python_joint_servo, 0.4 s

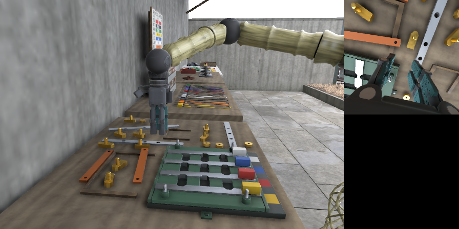R joints 105 37 65 88 103 75 62, 840 -198 92, 0 1 -100, -27 -96 -1, 44. Torso joints 648. Base. Camera 907 664 373, -13 -96 -26, -99 13 1
arm.servo_j([1.828, 0.653, 1.136, 1.534, 1.801, 1.306, 1.078])
arm.gripper.move(0.044)
torso.move(0.648)
base.move(0.000, 0.000, 0.000)

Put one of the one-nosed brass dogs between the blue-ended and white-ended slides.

arm.servo_j([1.782, 0.616, 1.133, 1.365, 1.812, 1.298, 0.954])
